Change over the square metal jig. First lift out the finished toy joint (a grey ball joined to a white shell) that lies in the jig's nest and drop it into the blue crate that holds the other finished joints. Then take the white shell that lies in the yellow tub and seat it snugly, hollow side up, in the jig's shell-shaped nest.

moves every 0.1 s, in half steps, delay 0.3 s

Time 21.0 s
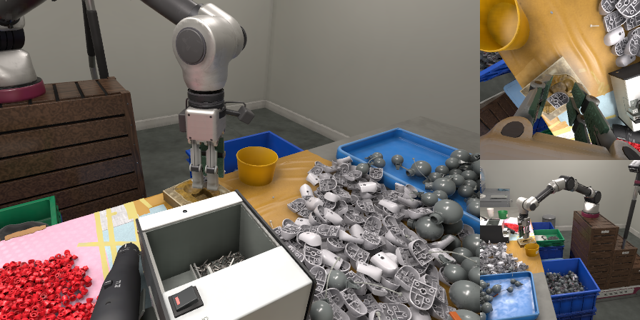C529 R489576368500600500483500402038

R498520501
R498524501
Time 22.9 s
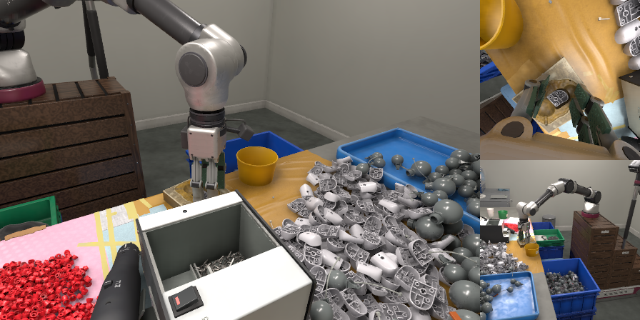C529 R489584368500600500483500401049

R496434505
R493418510500500500531
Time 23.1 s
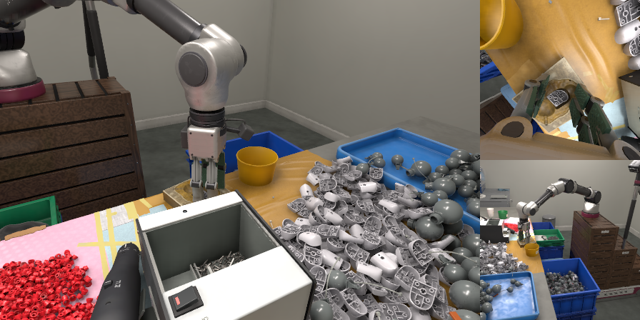C529 R489584368500600500483500401049

R486408518
R483408524
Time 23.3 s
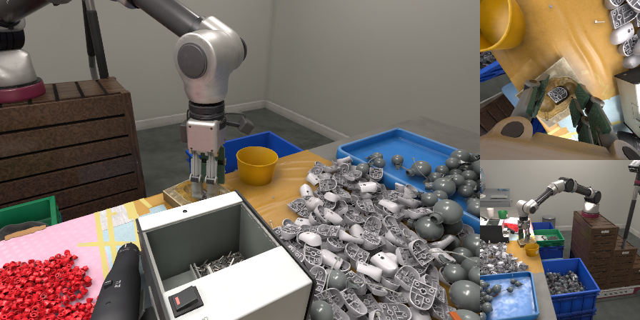C529 R489580368500600500483500401049

R483420524
R484438519
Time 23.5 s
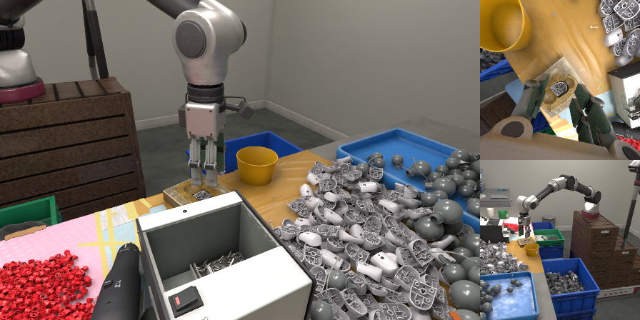C529 R488571369500600500483500401049

R488456514
R493474507
